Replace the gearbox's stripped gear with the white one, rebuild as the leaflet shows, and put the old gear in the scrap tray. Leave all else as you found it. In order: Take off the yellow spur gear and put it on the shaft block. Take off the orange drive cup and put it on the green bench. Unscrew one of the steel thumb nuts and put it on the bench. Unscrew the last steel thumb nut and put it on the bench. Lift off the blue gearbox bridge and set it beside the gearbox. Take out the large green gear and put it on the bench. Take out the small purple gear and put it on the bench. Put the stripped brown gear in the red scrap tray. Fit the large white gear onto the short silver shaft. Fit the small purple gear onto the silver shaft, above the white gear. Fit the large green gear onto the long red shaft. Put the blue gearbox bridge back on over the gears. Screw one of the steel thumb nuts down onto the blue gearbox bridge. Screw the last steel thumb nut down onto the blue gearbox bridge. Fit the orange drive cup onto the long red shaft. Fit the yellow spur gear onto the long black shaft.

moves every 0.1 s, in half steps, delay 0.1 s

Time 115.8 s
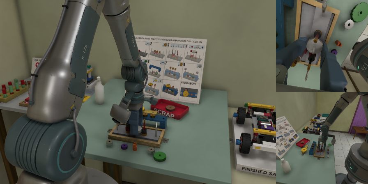C524 R497637460499600498470498405044e475493412

hold
R497498497500500500510
R497498497500500500507
hold
hold
R497488497
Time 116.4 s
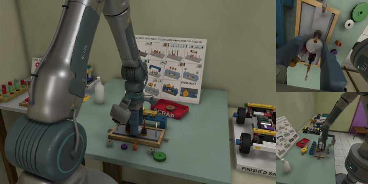C524 R497637460499600498470498405051e475493412

R499474496
R498450494
R498424494
R495414494500500500474
R491424489
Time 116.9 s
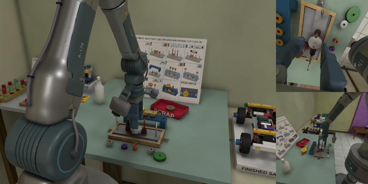C524 R497625459499600498470498405051e470487402

R479446473496500501500
R464468449491500502500
R456490437491500502500
R458512439493500501500
R469536455494500502500
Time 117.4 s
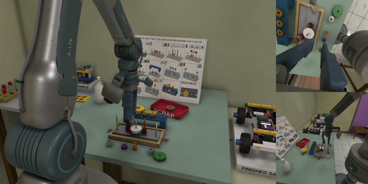C524 R489615449498600493470493405025e464482392

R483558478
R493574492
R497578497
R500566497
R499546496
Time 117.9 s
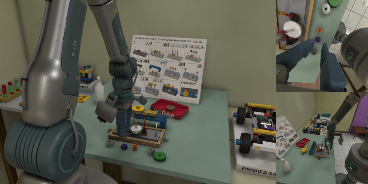C524 R486633444497600491470490405025e470488405

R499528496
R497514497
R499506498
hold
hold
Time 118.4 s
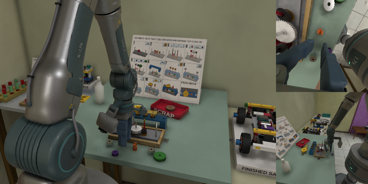C524 R486639444497600491470491405025e471491409

hold
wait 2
R490496488
R479494476
R471496464
R468498459
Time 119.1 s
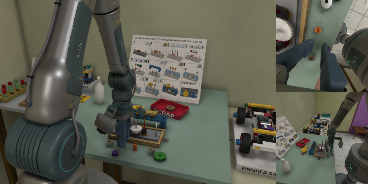C524 R483639441497600491470491405025e469489407

R474498467
R480500477
R488500486
R492500491
R496500493
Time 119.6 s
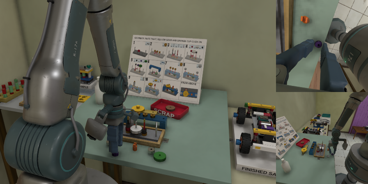C524 R478639435497600491470491405025e467488405

hold
R499498498
hold
hold
hold
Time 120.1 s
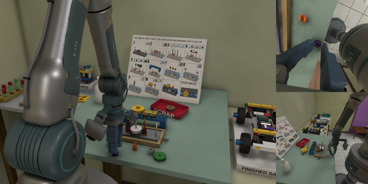C524 R478640434497600491470491405025e467488405

R499508498
R499518498
R498520501
R498518501
R500512500
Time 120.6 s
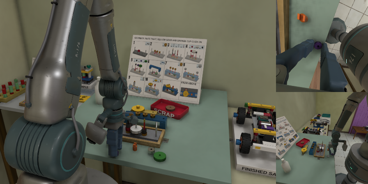C524 R478644435497600491470491405025e469490409

R500508497
R499502498
hold
R499498498500500500497
hold
hold
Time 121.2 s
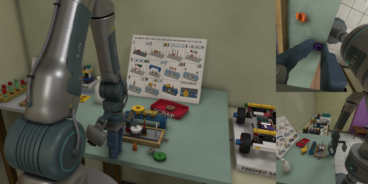C524 R478645435497600491470490405022e469491411

hold
R499498498500500500496
hold
hold
hold
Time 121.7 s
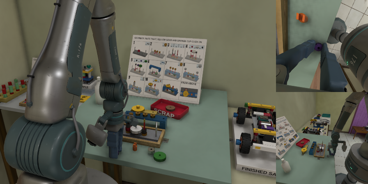C524 R478645435497600491470490405021e469491411

R499478498
R499456498
R497428497
R499408496
R497400497
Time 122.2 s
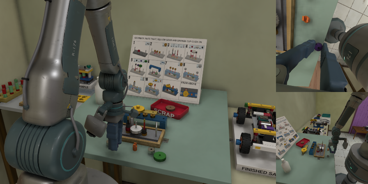C524 R478631435497600491471491405021e464484397

R500404500
R512424516
R526448536
R542470561
R555486579499500498500
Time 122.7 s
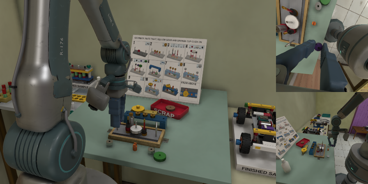C524 R483614443497600491470490405021e462480387

R562498584
R558508579
R545522561
R530536538
R513540518
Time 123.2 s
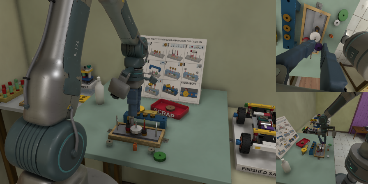C524 R497619461497599490470489405021e471488404

R501534504
R499522498
R497512497
R497506497
R497500497
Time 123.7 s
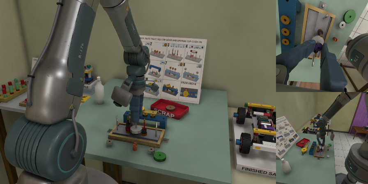C524 R497625462497600490470490405021e473491409

hold
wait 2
R499498498
R500500500
R500504500
R499506498
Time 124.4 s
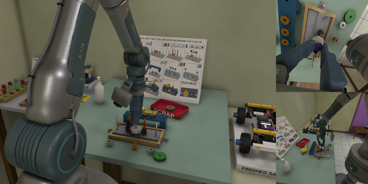C524 R498625462497600491470490405021e473491409

R497508497
R497508497
R497508497
R497508497
R497508497
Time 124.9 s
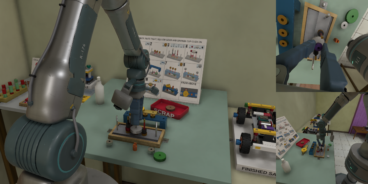C524 R497628462497600491470490405021e474492411

R499508498
R499508498
R499508498
R497508497
R497508497
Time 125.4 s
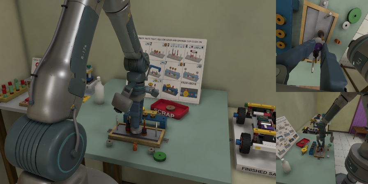C524 R498631462497600491470490405021e474493412

R499508498
R499508498
R499506498
hold
hold
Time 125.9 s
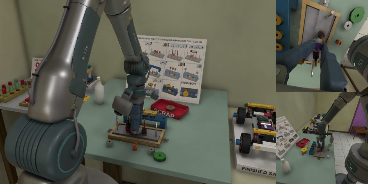C524 R498633462497600491470490405021e475494414

hold
R497498497500500500504
hold
hold
hold
R497488497
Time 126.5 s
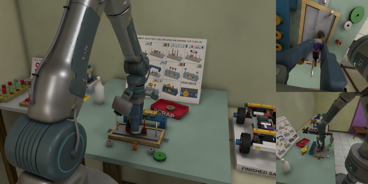C524 R497634462497600490470490405025e475494414

R497470497
R496444495
R498422494
R505420485502500499525
R515436468
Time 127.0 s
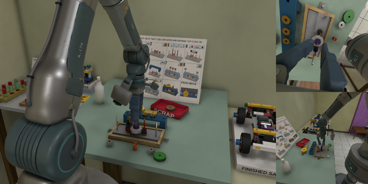C524 R498619461498600491470491405025e471488404

R528458444503500500500
R543478421504500499500
R551492406504500499500
R553496402504500499500
R549504407503500497500
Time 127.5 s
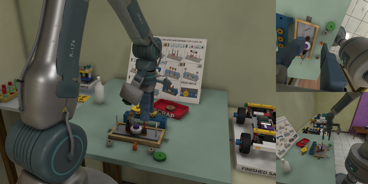C524 R509613441498600496470495405050e471482388

R545514414503500497500
R533532434
R521554460500500497500
R510574484
R500586494
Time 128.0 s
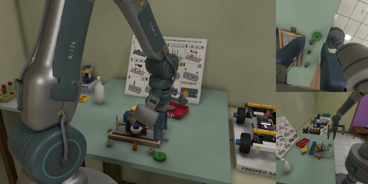C524 R517625427499600498470498405050e478484388

R497578497
R497556497
R497534497
R497518497
R497508497
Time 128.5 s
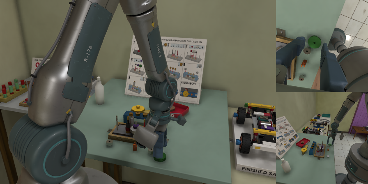C524 R517639427499600497470497405050e487490397

hold
hold
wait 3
R498508501
R500518503
R500520503
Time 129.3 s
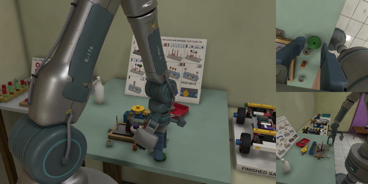C524 R517641427499600497470497405050e489491399

R500516503
R500512500
R499508498
hold
hold
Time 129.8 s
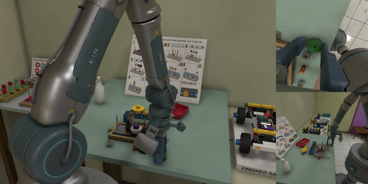C524 R518645428499600497470497405050e491493401

R499498498500500500489
hold
hold
hold
R499498498502500499493
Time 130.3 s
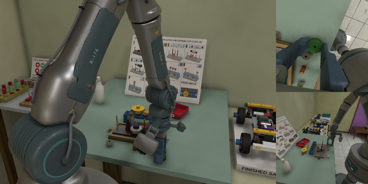C524 R518645428499600497470497405042e491494402

hold
hold
hold
R497478497
R497452497
R497422497
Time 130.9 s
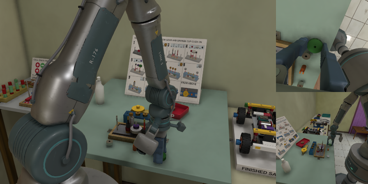C524 R518642428500600498470498405042e488491398

R497402497
R497396500
R494404505
R485428526
R478450551
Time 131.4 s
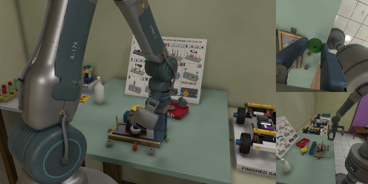C524 R517618429500600498470498405042e473482384

R466474577
R456490593
R455506595501500502500
R458514586
R470524557
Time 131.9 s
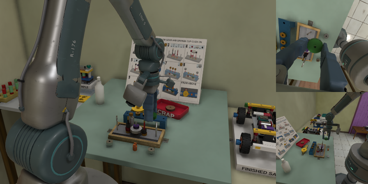C524 R508615451500600497470497405042e472485396

R484528530
R494522508
R497514500
hold
hold
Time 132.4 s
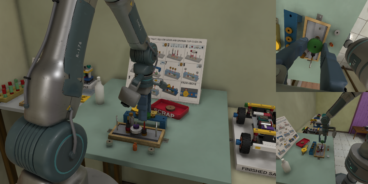C524 R505621458499600498470498405042e473487401

R499498498
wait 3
R497498497
R497500497
R497504497
R497506497
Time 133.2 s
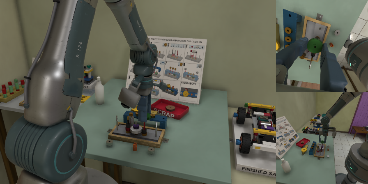C524 R505621458499600498470498405042e474487401

R499508498
R499508498
R499508498
R497508497
R497508497
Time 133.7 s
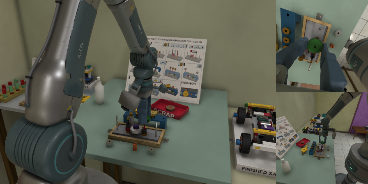C524 R505624458499600498470498405042e475488403

R499508498
R499510498
R499510498
R497508497
R497508497
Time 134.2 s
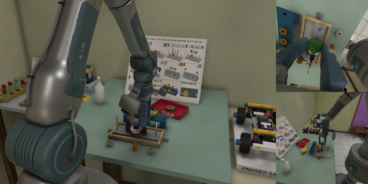C524 R505627458499600498470498405042e476490405

R497508497
R499508498
R499508498
R497508497
R497508497
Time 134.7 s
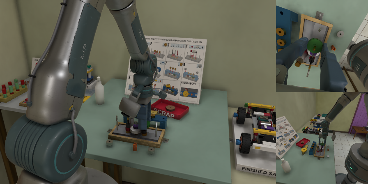C524 R505630458499600498470498405042e477491407

R499508498
R499510498
R497510497
R497506497
hold
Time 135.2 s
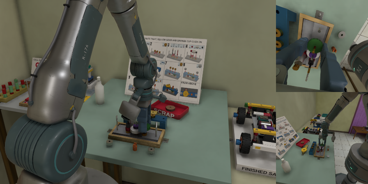C524 R505633458499600498470498405042e478492409

hold
hold
R497498497500500500510
R497498497500500500506
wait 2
R499486498
